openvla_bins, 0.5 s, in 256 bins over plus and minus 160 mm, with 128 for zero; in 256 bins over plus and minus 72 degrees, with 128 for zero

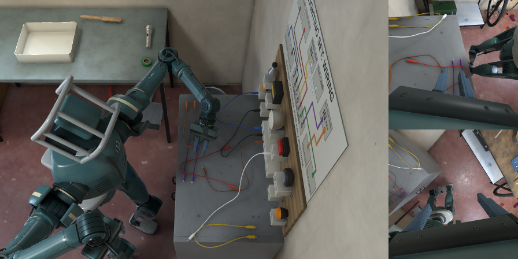R -243 343 1062, 1 52 85, -47 75 -46, 110. L 22 90 1551, -21 89 42, -93 -32 21, 25. Base. Camera 2421, -1 -52 -85

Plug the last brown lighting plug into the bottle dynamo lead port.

128 128 128 128 128 128 255 95 143 130 128 161 182 57 128 128 128
